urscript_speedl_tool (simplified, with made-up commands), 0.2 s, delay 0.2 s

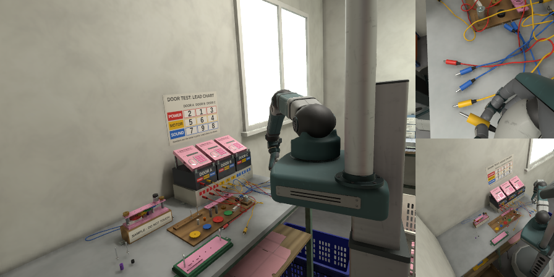R 377 451 1162, 57 66 -49, -81 57 -17, 0, tips 18 36 106, 19 56 108, 6 46 62. Camera 527, -2 18 98, 99 10 0

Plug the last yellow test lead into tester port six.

speedl(in_tool([0.087, 0.084, -0.106, -0.40, 0.55, 1.61]), a=5)
rq_move(255)
set_thumb([0.000, 0.000, 0.000])
set_index([0.000, 0.000, 0.000])
set_middle([0.000, 0.000, 0.000])
